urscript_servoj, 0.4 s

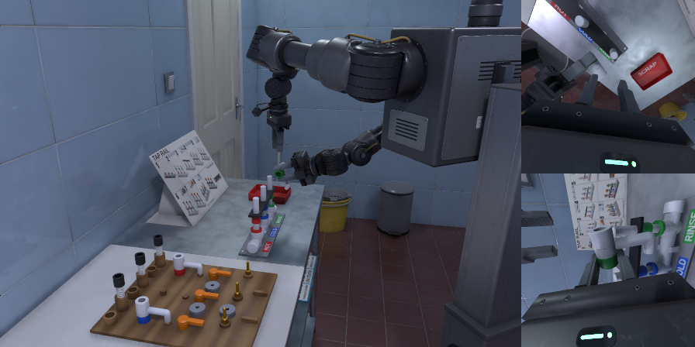R joints 68 -12 -126 64 19 -38 -8, 598 229 207, 69 64 -32, -6 -39 -92, 31. L joints 98 16 -116 64 -72 16 45, 641 217 291, 1 0 -100, 100 -9 1, 37. Torso joints 933. Camera -646 788 682, 88 -35 -33, -37 -93 -1
servoj([1.1792, -0.2061, -2.2045, 1.1175, 0.3270, -0.6631, -0.1471]) # right
rq_move(184) # right
servoj([1.7048, 0.2735, -2.0191, 1.1168, -1.2486, 0.2857, 0.7767]) # left
rq_move(169) # left
set_torso([0.933])

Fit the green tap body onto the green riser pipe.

servoj([1.1502, -0.1790, -2.2267, 1.1377, 0.4769, -0.6956, -0.5708]) # right
rq_move(255) # right
servoj([1.7282, 0.2914, -2.0020, 1.2279, -1.2558, 0.2611, 1.1965]) # left
